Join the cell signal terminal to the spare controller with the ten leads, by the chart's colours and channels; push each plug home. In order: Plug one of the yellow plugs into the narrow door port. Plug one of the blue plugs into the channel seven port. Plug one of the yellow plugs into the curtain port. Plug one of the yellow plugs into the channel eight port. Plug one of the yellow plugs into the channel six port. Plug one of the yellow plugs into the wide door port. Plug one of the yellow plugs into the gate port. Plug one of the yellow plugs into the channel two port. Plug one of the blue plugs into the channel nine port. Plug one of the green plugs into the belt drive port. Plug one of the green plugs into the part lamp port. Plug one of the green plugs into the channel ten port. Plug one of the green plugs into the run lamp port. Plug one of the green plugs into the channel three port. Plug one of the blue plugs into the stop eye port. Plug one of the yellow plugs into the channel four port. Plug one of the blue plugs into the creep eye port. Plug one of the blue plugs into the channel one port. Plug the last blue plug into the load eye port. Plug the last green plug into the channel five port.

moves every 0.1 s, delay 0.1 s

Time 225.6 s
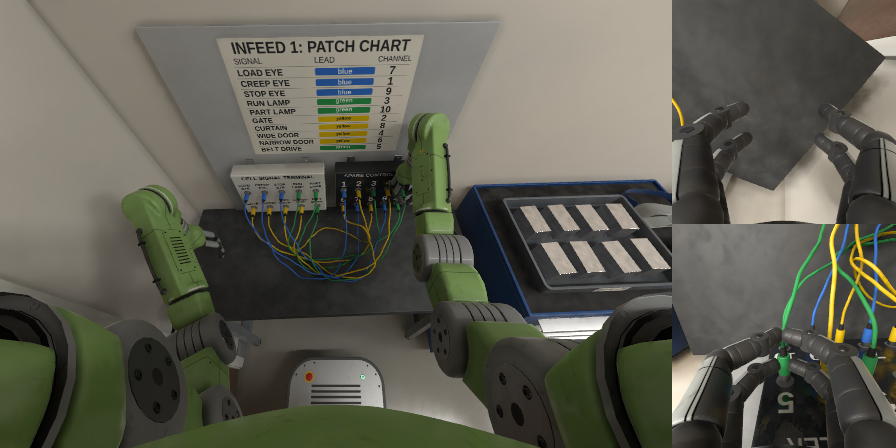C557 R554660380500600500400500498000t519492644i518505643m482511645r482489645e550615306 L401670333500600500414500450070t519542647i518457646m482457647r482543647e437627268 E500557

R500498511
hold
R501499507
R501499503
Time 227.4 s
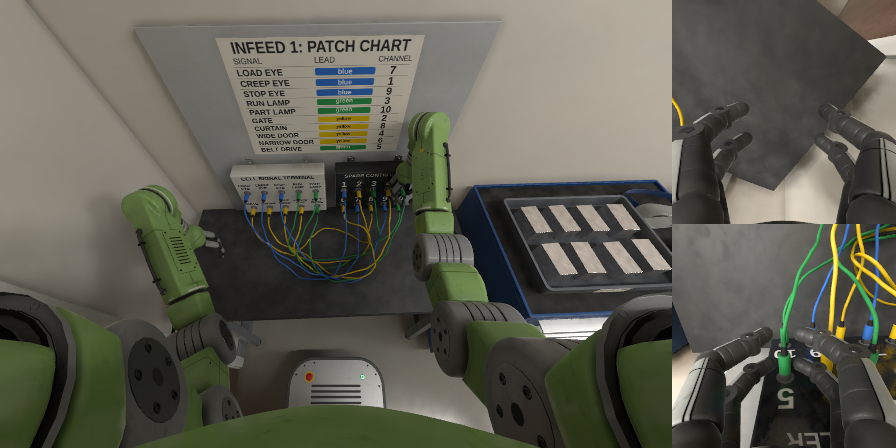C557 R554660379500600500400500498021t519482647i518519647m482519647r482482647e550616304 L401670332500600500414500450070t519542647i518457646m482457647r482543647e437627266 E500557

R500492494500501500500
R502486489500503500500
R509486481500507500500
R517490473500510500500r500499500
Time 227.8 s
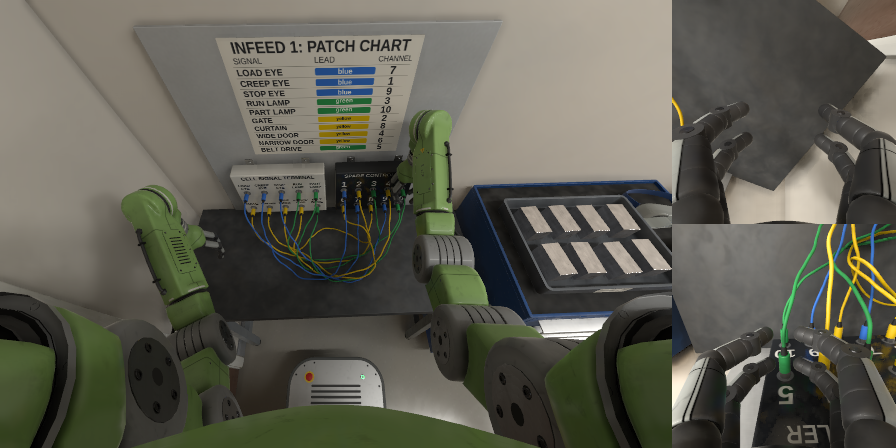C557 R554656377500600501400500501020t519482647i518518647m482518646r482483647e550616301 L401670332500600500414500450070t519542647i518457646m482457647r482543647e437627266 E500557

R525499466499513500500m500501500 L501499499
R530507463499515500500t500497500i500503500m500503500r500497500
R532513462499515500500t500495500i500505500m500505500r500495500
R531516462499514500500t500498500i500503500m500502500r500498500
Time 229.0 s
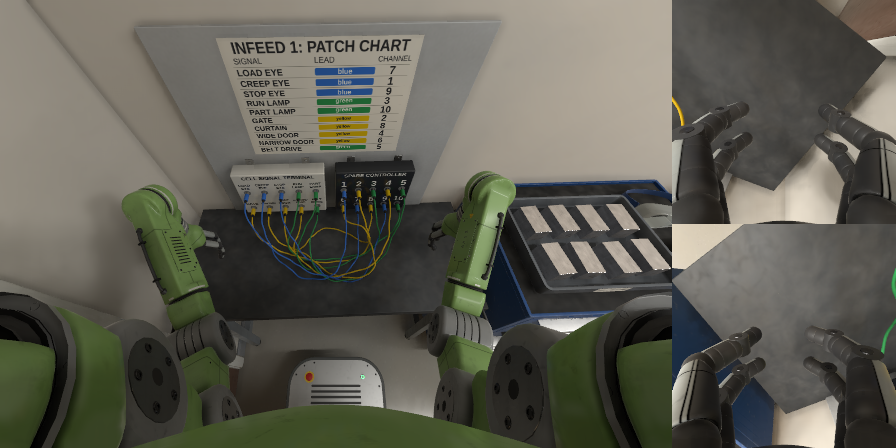C557 R581670338499600501411499545051t519466647i518533647m482533647r482467647e556633270 L401670333500600500414500450070t519542647i518457646m482457647r482543647e437627267 E500557

hold
hold
hold
hold
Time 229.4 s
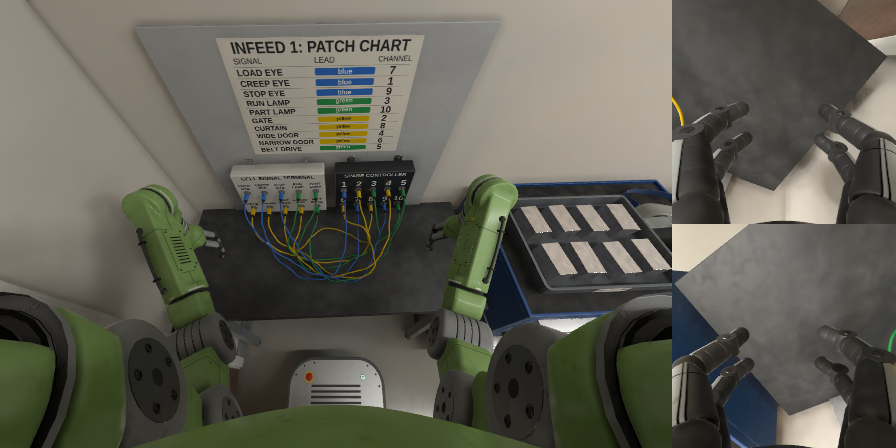C557 R582670338500600500411499545069t519457647i518542647m482542647r482458647e556633269 L401670333500600500414500450070t519542647i518457646m482457647r482543647e437627267 E500557

hold
hold
hold
hold
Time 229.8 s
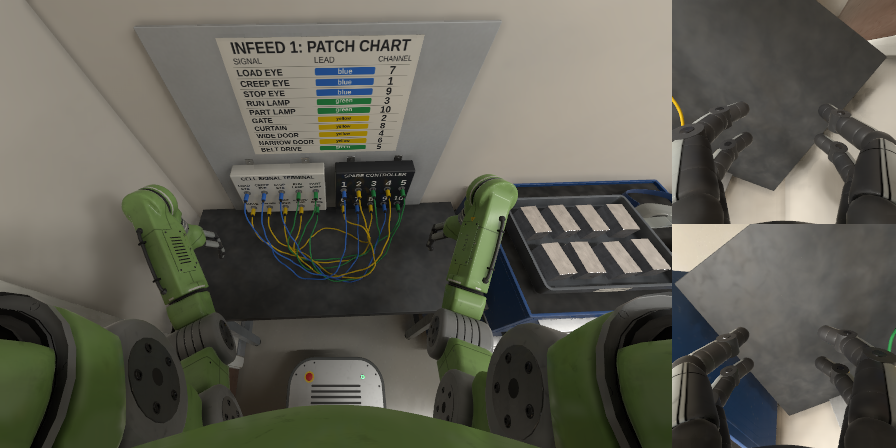C557 R582670338500600500411499545069t519457647i518542647m482542646r482457647e556633270 L401670333500600500414500450070t519542647i518457646m482457647r482543647e437627267 E500557

hold
hold
hold
hold
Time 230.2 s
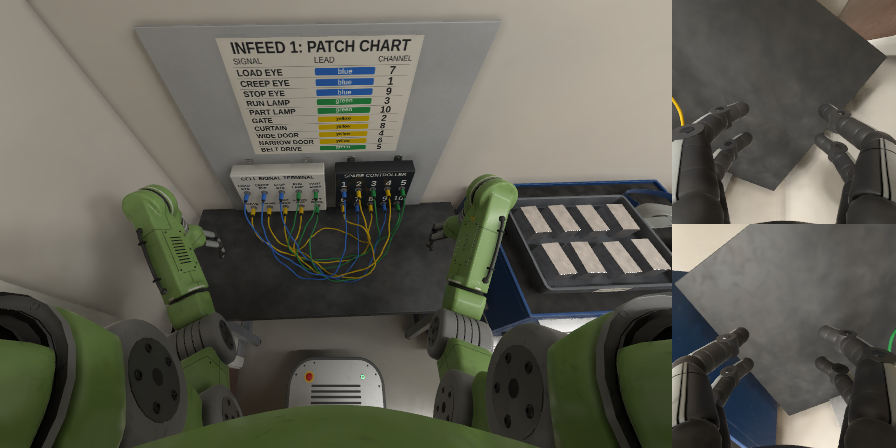C557 R582670338500600500411500545069t519457647i518542647m482542646r482457647e556633269 L401670333500600500414500450070t519542647i518457646m482457647r482543647e437627267 E500557

done
